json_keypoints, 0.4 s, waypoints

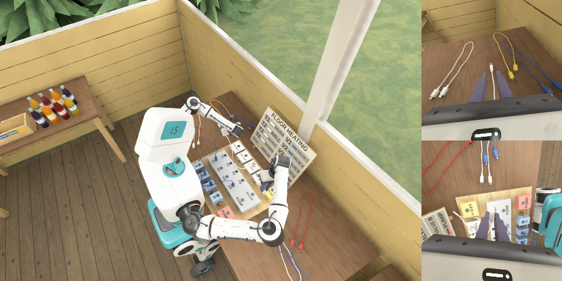R 442 -197 210, -18 10 -98, -95 25 20, 15. L 516 362 90, 6 76 -65, 100 -8 0, 27. Base. Camera 28 -599 1383, 22 56 -80, 88 -46 -8
{"right": {"points": [463.7, -208.0, 327.8, 458.8, -201.0, 206.8, 425.7, -192.2, 213.7]}, "left": {"points": [509.1, 270.8, 167.5, 539.4, 360.4, 90.1, 492.8, 364.0, 90.1]}, "base": [0.0, 0.0, 0.000]}

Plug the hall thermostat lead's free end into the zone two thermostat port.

{"right": {"points": [444.7, -94.6, 307.3, 441.1, -54.7, 193.8, 421.6, -52.0, 197.1]}, "left": {"points": [509.3, 270.4, 167.5, 539.6, 360.2, 90.3, 493.0, 363.7, 90.2]}, "base": [0.1, 0.0, 0.000]}
